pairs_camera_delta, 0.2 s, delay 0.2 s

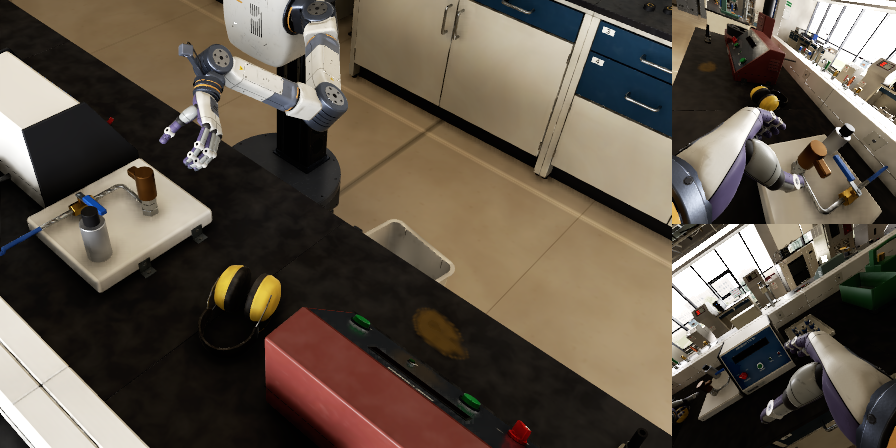R -519 -636 1780, 17 93 -34, -97 11 -20, 96, tips 15 -12 123, 21 106 124, 4 106 125, -13 107 122, -28 104 102. L -336 -158 1488, -65 76 -5, -67 -55 50, 79, tips 15 0 124, 21 -94 125, 4 -94 125, -12 -95 122, -27 -92 108. Camera 1939, 6 -72 -70

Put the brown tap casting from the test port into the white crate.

R: position x=+0 y=+0 z=+0 rotation rx=+0.0 ry=-0.1 rz=+0.0 | L: position x=-22 y=+23 z=-3 thumb thumb_x=+0 thumb_y=+0 thumb_z=+0 index index_x=+0 index_y=+0 index_z=+0 middle middle_x=+0 middle_y=+0 middle_z=+0 ring ring_x=+0 ring_y=+0 ring_z=+0 little little_x=-2 little_y=-4 little_z=-1
